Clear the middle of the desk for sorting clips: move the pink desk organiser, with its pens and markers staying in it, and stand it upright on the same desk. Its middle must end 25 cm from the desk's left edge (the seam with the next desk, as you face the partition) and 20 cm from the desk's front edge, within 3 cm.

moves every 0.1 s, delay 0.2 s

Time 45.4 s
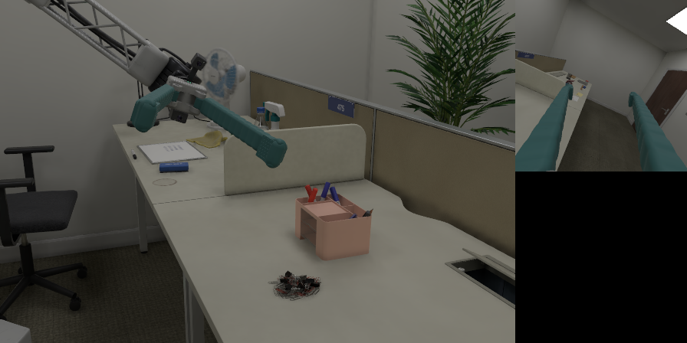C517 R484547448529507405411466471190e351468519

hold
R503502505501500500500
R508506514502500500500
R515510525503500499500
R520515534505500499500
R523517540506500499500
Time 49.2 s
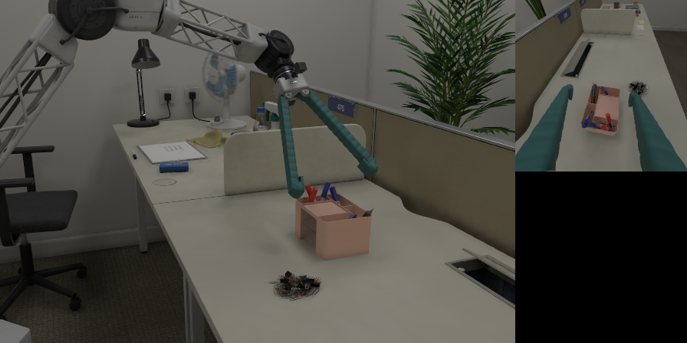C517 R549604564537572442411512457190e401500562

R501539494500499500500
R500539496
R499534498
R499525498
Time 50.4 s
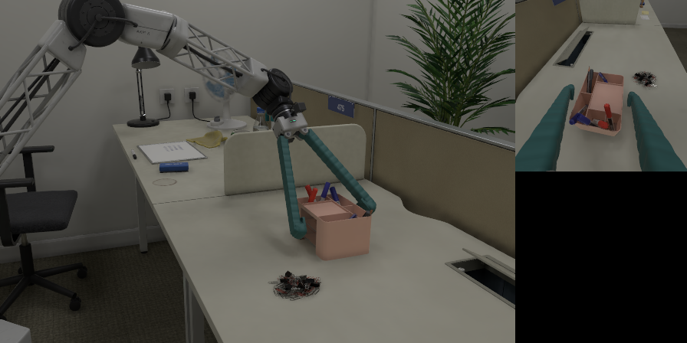C517 R550629561538572442411512456182e406504563

R500499501500500500460
R500499500500500500460
R500500499500500500465
hold
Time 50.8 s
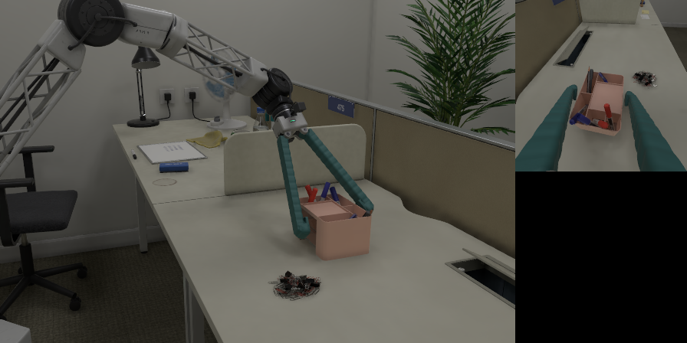C517 R550629561538572443411512456159e406504563

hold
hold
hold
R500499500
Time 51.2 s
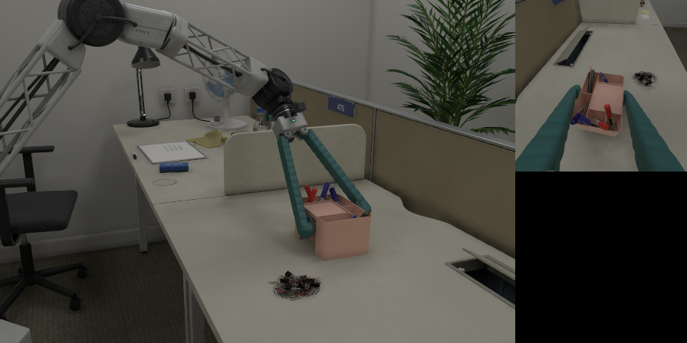C517 R550629561538572442411512456142e406504563

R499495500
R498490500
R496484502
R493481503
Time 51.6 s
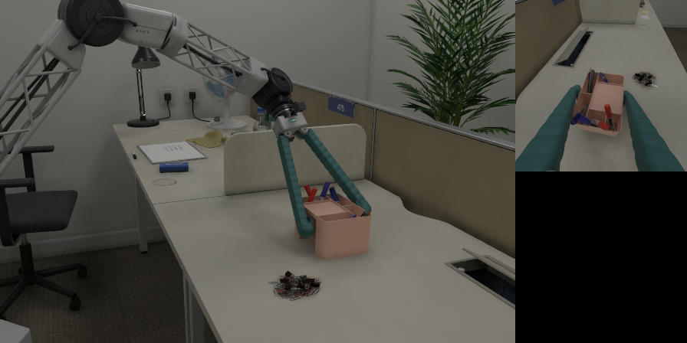C517 R549628561538572442411512456141e406504563

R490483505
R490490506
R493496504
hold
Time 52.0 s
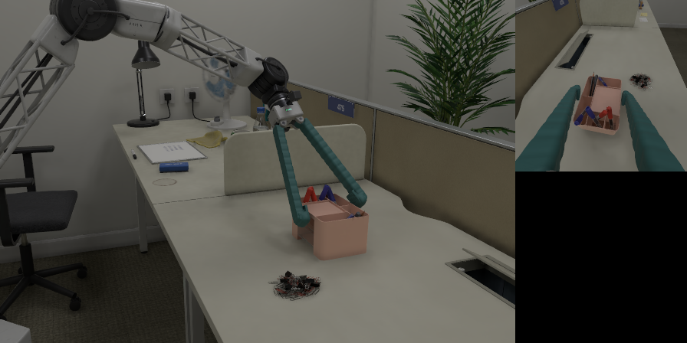C517 R546622563539572443411512455143e402501562

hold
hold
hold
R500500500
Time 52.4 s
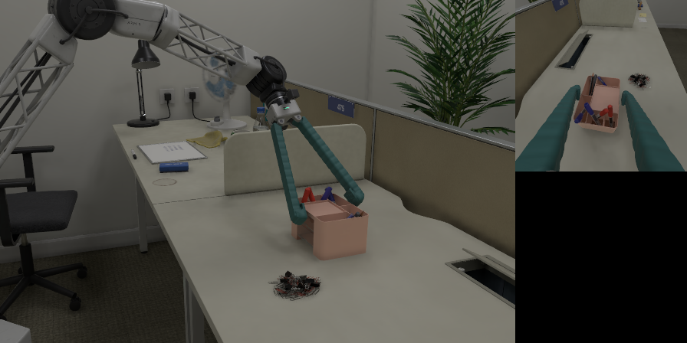C517 R545621563538572442411512456143e401500562

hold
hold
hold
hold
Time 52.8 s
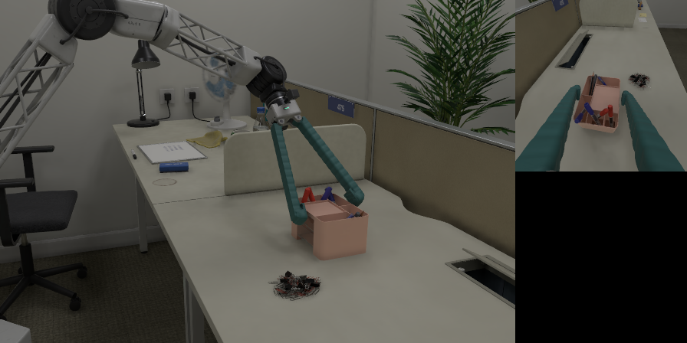C517 R545621563538572442411512456140e401500562

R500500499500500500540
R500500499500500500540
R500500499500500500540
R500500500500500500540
